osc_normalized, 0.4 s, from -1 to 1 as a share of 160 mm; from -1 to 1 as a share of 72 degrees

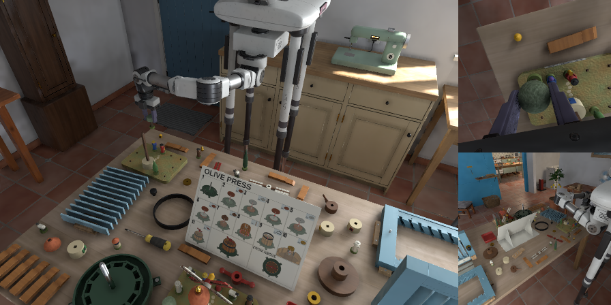R 541 -382 173, -1 0 -100, 1 100 0, 40. Base. Camera 1449 475 972, -69 -33 -64, -45 89 2

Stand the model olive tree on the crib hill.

[0.000, 0.000, 0.000, 0.000, 0.000, 0.000, 0.35, 0.668, -0.062, 0.000]
